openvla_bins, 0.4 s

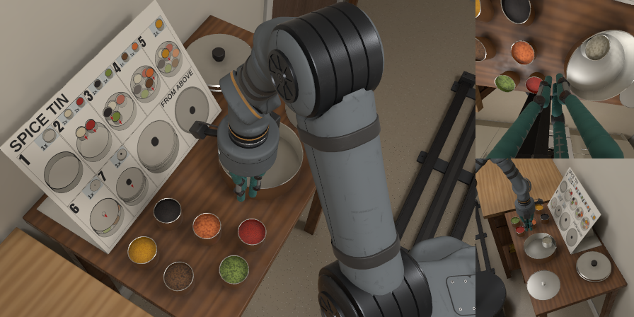R 15 62 938, -1 53 85, -37 -79 49, 12. Camera 914, 0 -53 -85

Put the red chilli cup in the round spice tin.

137 170 113 128 128 128 25
